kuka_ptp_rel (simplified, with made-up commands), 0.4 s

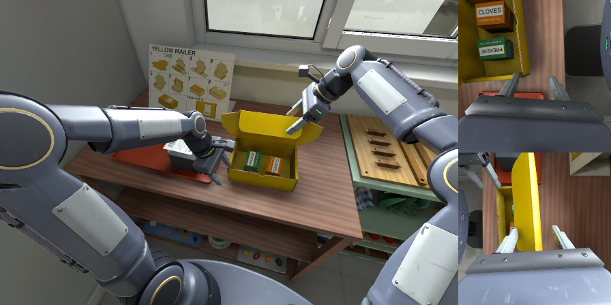R joints -5 46 30 52 -13 83 -70, 574 -8 202, -1 48 -88, 99 12 5, 72. L joints -12 8 -10 117 2 47 -97, 399 164 80, 15 -34 -93, -98 9 -19, 64. Torso joints 386. Base. Head 18 48. Camera 47 25 598, 63 21 -74, 32 -95 0

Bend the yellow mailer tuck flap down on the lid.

R: PTP_REL {A1 -0.81, A2 0.63, A3 -0.57, A4 -1.06, A5 -0.75, A6 0.79, A7 0.21}
R: GRIP(31.8)
L: GRIP(64.2)
